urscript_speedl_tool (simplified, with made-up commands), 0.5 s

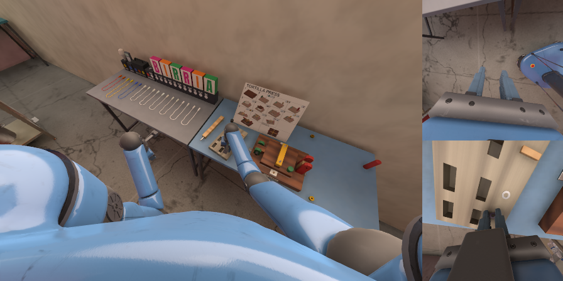R 110 828 456, 0 100 0, 99 0 -15, 14. L -322 672 338, -8 97 23, 69 22 -69, 34. Base. Camera 870, 0 84 54, 100 0 0

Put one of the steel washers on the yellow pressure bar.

right: speedl(in_tool([0.000, 0.003, -0.016, 0.00, 0.00, 0.00]), a=5)
right: rq_move(255)
left: speedl(in_tool([0.000, 0.000, 0.000, 0.00, 0.00, 0.00]), a=5)
left: rq_move(162)
set_base([0.000, 0.000, 0.000])
